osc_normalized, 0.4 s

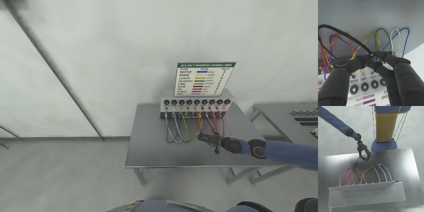R 573 -350 1018, 67 23 -71, -8 97 24, 0, tips 0 -12 175, 15 19 178, -15 -2 173. Base. Camera 136 -11 1745, 73 -1 -68, -1 -100 -1

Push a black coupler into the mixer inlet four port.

[0.484, -0.026, -0.051, 0.015, -0.134, -0.350, 1.00, 0.000, 0.000, 0.000, 0.000, -0.002, -0.006, 0.000, 0.000, 0.000, 0.000, 0.000, 0.000]
